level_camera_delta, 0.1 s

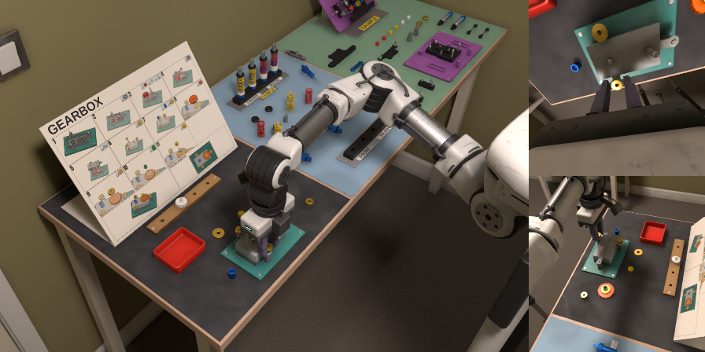R 6 890 696, 0 100 0, 66 0 75, 24. Camera 952, 0 70 71, 100 0 0

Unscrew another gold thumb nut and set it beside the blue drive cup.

R500500500500443500487
